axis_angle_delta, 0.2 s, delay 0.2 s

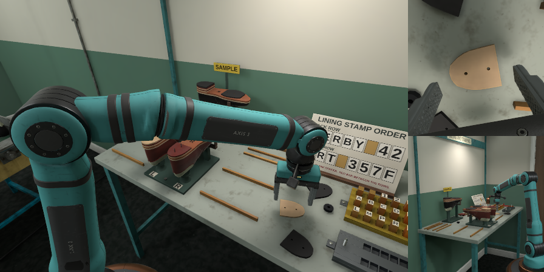R 436 -531 58, 0 0 -100, -9 100 0, 87. Camera -123 -499 611, 78 34 -52, 36 -93 -7

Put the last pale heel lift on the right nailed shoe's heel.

position: -0.1 0.0 -0.3; rotation: -0.98 -0.01 -0.19 0.1
